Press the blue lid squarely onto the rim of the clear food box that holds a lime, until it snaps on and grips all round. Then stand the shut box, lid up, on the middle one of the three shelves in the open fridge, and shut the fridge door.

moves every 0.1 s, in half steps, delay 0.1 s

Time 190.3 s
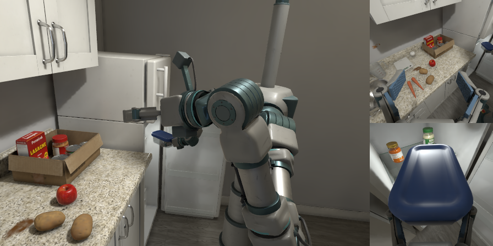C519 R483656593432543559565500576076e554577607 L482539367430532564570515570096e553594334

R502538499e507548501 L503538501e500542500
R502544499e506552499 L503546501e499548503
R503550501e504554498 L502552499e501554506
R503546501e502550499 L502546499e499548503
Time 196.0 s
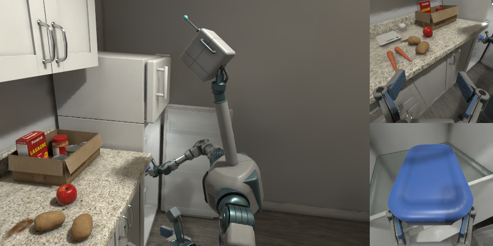C519 R435735627418543538542500591076e546666608 L482623368430532564570515570096e545681334

R427530488
R437524490
R443518499500502500500
R443516505
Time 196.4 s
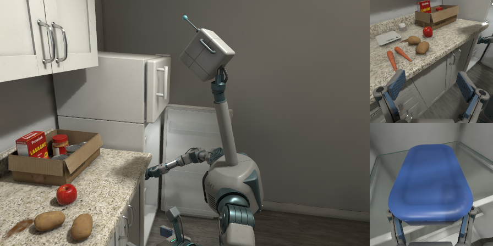C519 R418742626417542536539500592076e533678600 L482623368430532564570515570096e545681334

R446510512
R457508512
R476502506
hold
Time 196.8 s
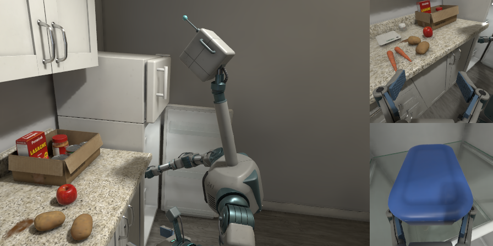C519 R407746629417543536540500592076e520683592 L482623368430532564570515570096e545681334

hold
hold
hold
hold
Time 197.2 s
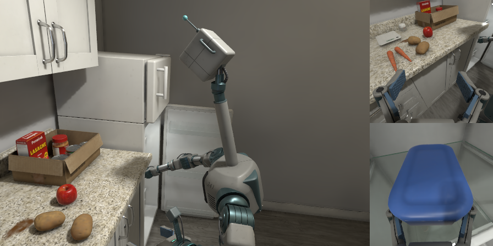C519 R406746629417543536540500592076e519683590 L482623368430532564570515570096e545681334

hold
R502492499
hold
hold
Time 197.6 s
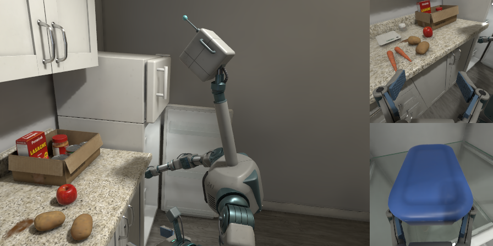C519 R406746629417543536540500592076e519683590 L482623368430532564570515570096e545681334

hold
R502498499
R502502499
R503506497
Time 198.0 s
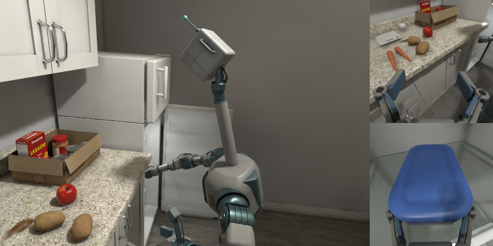C519 R406746629417543536540500592076e519683590 L482623368430532564570515570096e545681334

R502506499
R502506499
R504506498
R504506498
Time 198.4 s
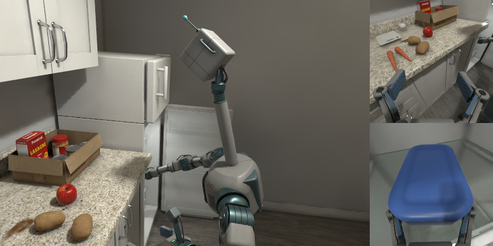C519 R406749629417543536540500592076e518686588 L482623368430532564570515570096e545681334

R501506497
R502494499
hold
R502494499
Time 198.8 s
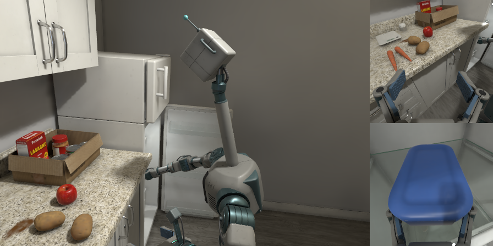C519 R406749629417543536540500592076e517686587 L482623367430532564570514570096e545681334

hold
hold
hold
R502494499500500500520
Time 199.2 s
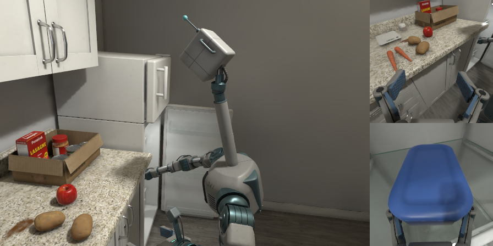C519 R406749629417543536540500592076e518686588 L482623368430532564570515570096e545681334

hold
hold
hold
hold
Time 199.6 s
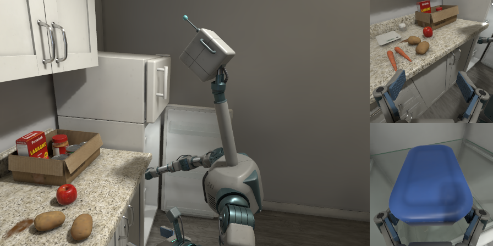C519 R406749629417543536540500592096e518686588 L482623367430532564570515570096e545681334

hold
R529492487
R559490475501500502500
R574486470
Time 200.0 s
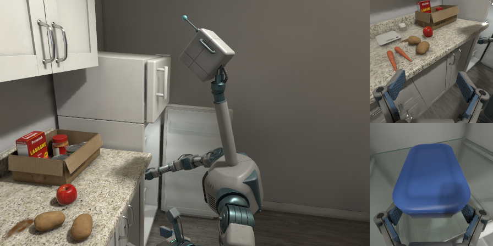C519 R410748627417543536540500592096e520685590 L481623367430532564570514570096e545681334

R573486466
R578488464500502500500
R586486463499506498500
R588468462497514497500
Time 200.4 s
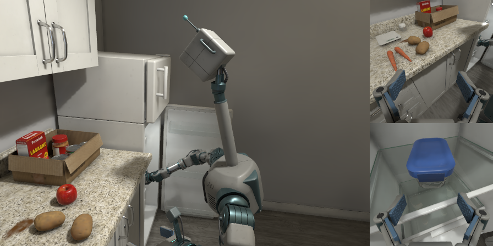C519 R426746620418542538541500591096e536680601 L482623368430532564570515570096e545681334

R587450465495522493500
R578430475493526490500
R572416484493526488500
R562408493493526488500
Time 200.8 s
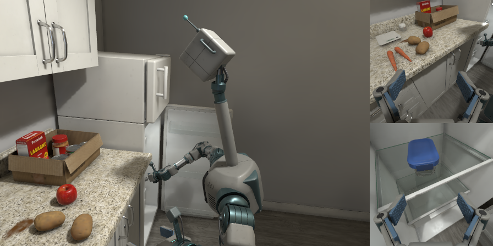C519 R443734613427548548555501583096e547668608 L482623368430532564570515570096e545681334

R557404501493524490495
R553398508492522491500
R551396513492520491487
R551396517492520492500
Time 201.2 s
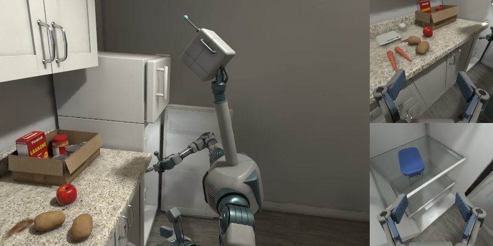C519 R455714614440556556568500573089e554651612 L482623368430532564570515570096e545681334

R551398522492520492491
R548398525492518492500
R549398527493516494492
R549398529493516494500e545444489
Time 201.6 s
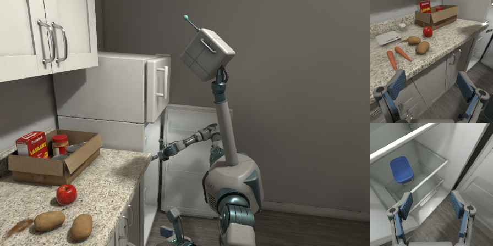C519 R465693618451562561578500563072e562635612 L482623368430532564570515570096e545681334

R550398531491516495493
R552400534492516497500
R554404535494516496493
R555404537494516496500
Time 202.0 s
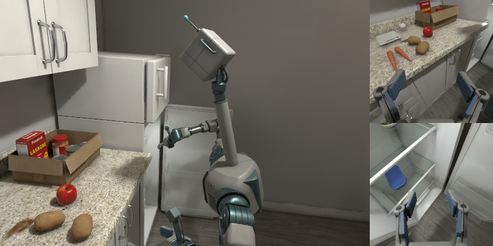C519 R476673625459567562584501554058e573622609 L482623368430532564570515570096e545681334

R554406540494516496493e541470480
R556410539494516496500e538476482
R557410541495514498493e535476480
R558412545495514498500
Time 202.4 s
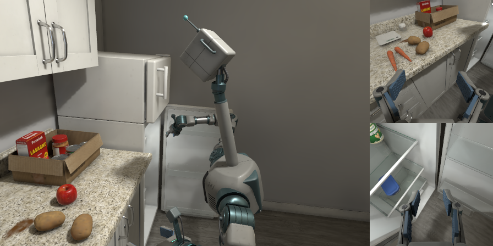C519 R487653633469571563590500544044e584613604 L482623368430532564570515570096e545681334

R561416546495514498493
R562418547497514497500
R564418547497516499493
R566420548497516499500
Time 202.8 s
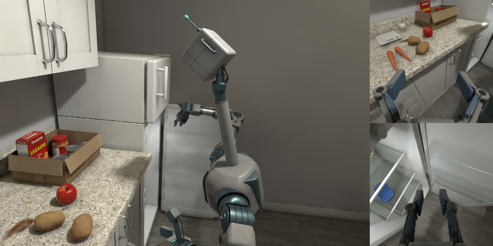C519 R500636643476574563594500535030e591608599 L482623368430532564570515570096e545681334

R568422551497514499493
R567428554497514499500
R569430555497516499492
R572432556497516499500
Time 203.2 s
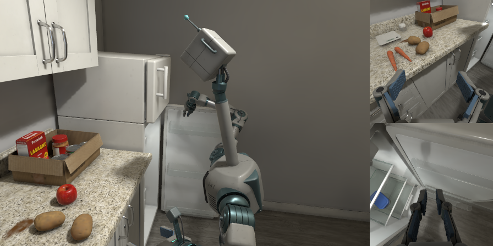C519 R514620654484575564597501524015e595604595 L482623368430532564570515570096e545681334

R574436555499516498496
R575440557499516498500
R578444560500516500495
R579448562500516500500
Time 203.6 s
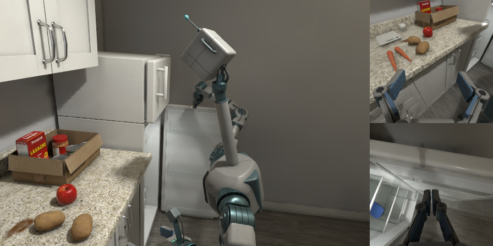C519 R529606666491577563599500513000e595600593 L482623368430532564570515570096e545681334

R582454563502516499500
R583460567502516499500
R584466568502516499500
R585476570502518499500
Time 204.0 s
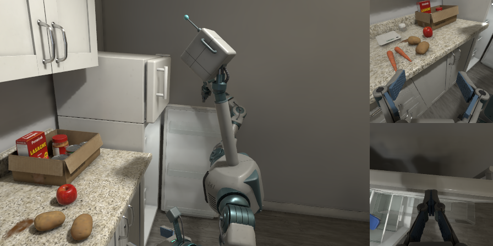C519 R546597680498577563600501502000e591598593 L482623368430532564570515570096e545681334

R585486570504518498500
R586500572506518498500
R583516571506516498500
R573542564504516498500
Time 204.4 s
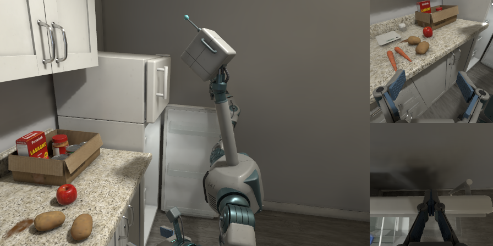C519 R564596695506577564599501490000e582597595 L482623368430532564570515570096e545681334

R559564551504514498500
R538572532
R520570511504504498500
R505562496e562538497
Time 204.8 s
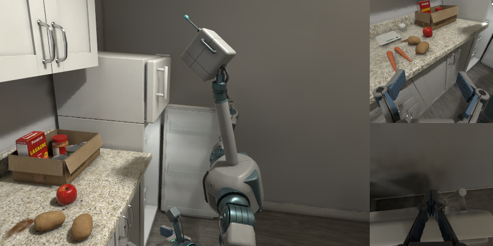C519 R575610704511576564598500482000e582604600 L482623368430532564570515569096e545681334

R500548489
R500524489
R501506493
hold
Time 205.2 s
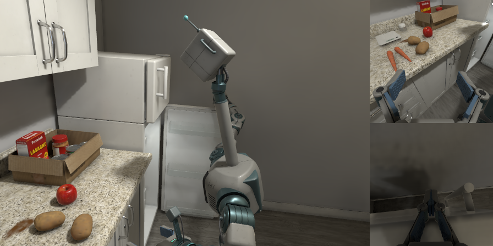C519 R575619703512575565598500482000e593611599 L482623368430532564570515570096e545681333

hold
R495496483496494502500
R491494465494488502500
R489492455494486501500
